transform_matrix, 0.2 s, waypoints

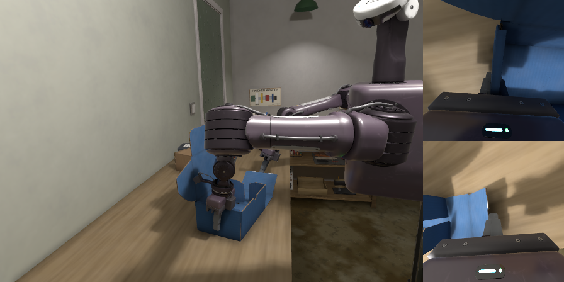R 490 -320 69, 34 24 -91, -3 -97 -26, 0. L 499 120 38, 16 0 -99, -3 -100 0, 10. Base. Camera 117 844 519, 46 -86 -23, -89 -46 -5
right matrix: 0.939 -0.027 0.343 0.490 -0.114 -0.965 0.236 -0.320 0.325 -0.261 -0.909 0.069; gripper: 0.000
left matrix: 0.987 -0.028 0.159 0.499 -0.028 -1.000 -0.002 0.120 0.159 -0.002 -0.987 0.038; gripper: 0.010
base: 0.000 0.000 0.000

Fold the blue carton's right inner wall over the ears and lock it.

right matrix: 0.936 -0.024 0.351 0.492 -0.167 -0.909 0.381 -0.296 0.310 -0.415 -0.855 0.104; gripper: 0.040
left matrix: 0.988 -0.028 0.152 0.499 -0.028 -1.000 -0.007 0.119 0.152 0.003 -0.988 0.028; gripper: 0.007
